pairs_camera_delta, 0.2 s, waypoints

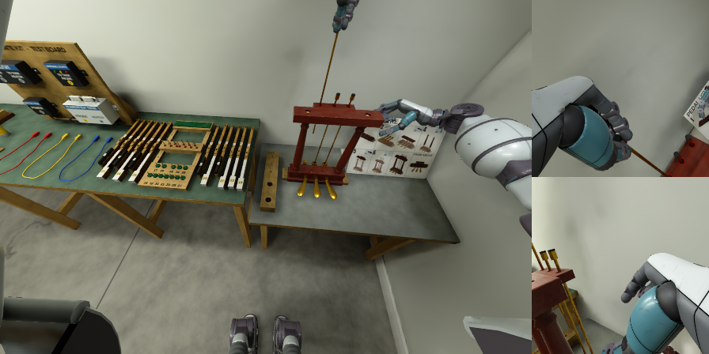R 478 -228 752, -79 39 48, -25 -91 32, 47, tips 22 12 153, 21 104 154, 9 54 93. L 206 -433 495, 4 52 85, -51 75 -43, 1, tips 22 -46 153, 34 -67 155, 9 -68 155. Base. Camera 788, 0 -59 -81

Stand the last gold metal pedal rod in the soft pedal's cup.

R: position x=+0 y=+0 z=+0 grip=+1 thumb thumb_x=-1 thumb_y=-1 thumb_z=+0 index index_x=+0 index_y=+1 index_z=+0 middle middle_x=+0 middle_y=+0 middle_z=+0 | L: position x=+2 y=+44 z=+58 rotation rx=+0.5 ry=+0.2 rz=-0.2 grip=-1 thumb thumb_x=+1 thumb_y=-11 thumb_z=-3 index index_x=-2 index_y=+6 index_z=-2 middle middle_x=-1 middle_y=+6 middle_z=-3
